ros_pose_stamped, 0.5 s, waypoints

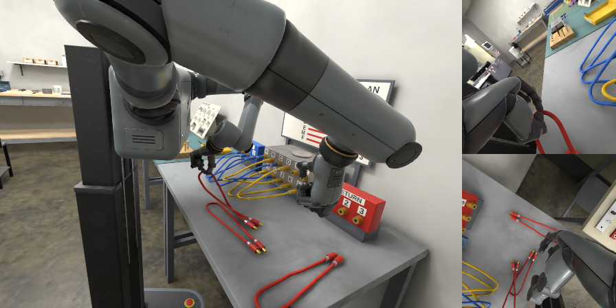R 433 -242 1058, -27 83 -50, 15 -47 -87, 30, tips 17 15 108, 27 78 109, 6 44 75, -13 40 67. L 179 113 935, -6 5 -100, 77 -64 -8, 0, tips 18 -32 108, 24 -48 109, 6 -45 63, -14 -43 56. Base. Camera 226 -708 1279, 7 95 -30, 100 -5 8
right_pose: {position: {x: 0.4333, y: -0.2423, z: 1.0577}, orientation: {x: -0.854, y: -0.135, z: 0.081, w: 0.496}}
right_gripper: {position: 0.0296}
right_thumb: {thumb_x: 0.0173, thumb_y: 0.0148, thumb_z: 0.1078}
right_index: {index_x: 0.0268, index_y: 0.0780, index_z: 0.1086}
right_middle: {middle_x: 0.0056, middle_y: 0.0439, middle_z: 0.0746}
right_ring: {ring_x: -0.0131, ring_y: 0.0402, ring_z: 0.0669}
left_pose: {position: {x: 0.1793, y: 0.1134, z: 0.9349}, orientation: {x: -0.905, y: -0.424, z: 0.018, w: 0.036}}
left_gripper: {position: 0.0000}
left_thumb: {thumb_x: 0.0182, thumb_y: -0.0317, thumb_z: 0.1077}
left_index: {index_x: 0.0240, index_y: -0.0484, index_z: 0.1087}
left_middle: {middle_x: 0.0056, middle_y: -0.0451, middle_z: 0.0635}
left_ring: {ring_x: -0.0136, ring_y: -0.0431, ring_z: 0.0563}
base: {forward: 0.0000, left: 0.0000, turn_left: 0.000}

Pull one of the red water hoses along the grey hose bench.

right_pose: {position: {x: 0.4333, y: -0.2423, z: 1.0575}, orientation: {x: -0.854, y: -0.135, z: 0.080, w: 0.496}}
right_gripper: {position: 0.0295}
right_thumb: {thumb_x: 0.0174, thumb_y: 0.0144, thumb_z: 0.1076}
right_index: {index_x: 0.0274, index_y: 0.0775, index_z: 0.1085}
right_middle: {middle_x: 0.0056, middle_y: 0.0439, middle_z: 0.0747}
right_ring: {ring_x: -0.0131, ring_y: 0.0402, ring_z: 0.0671}
left_pose: {position: {x: 0.2442, y: 0.0544, z: 1.1147}, orientation: {x: -0.902, y: -0.423, z: 0.037, w: 0.076}}
left_thumb: {thumb_x: 0.0212, thumb_y: -0.0537, thumb_z: 0.0967}
left_index: {index_x: 0.0230, index_y: -0.0295, index_z: 0.0920}
left_middle: {middle_x: 0.0056, middle_y: -0.0446, middle_z: 0.0638}
left_ring: {ring_x: -0.0134, ring_y: -0.0425, ring_z: 0.0566}
